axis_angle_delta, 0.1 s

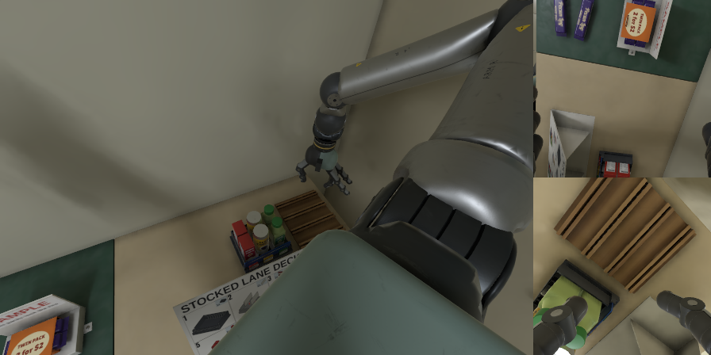R 333 -515 255, 0 0 -100, -90 -43 0, 55, tips 0 -37 145, 23 103 129, 0 36 147, -23 100 131. L 541 241 517, 0 0 -100, 97 -26 0, 126, tips 0 76 145, 23 -74 147, 0 -74 147, -23 -74 147. Base. Head -46 47. Camera 110 -59 799, 47 -48 -74, -72 -70 0

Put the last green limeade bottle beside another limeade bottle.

done
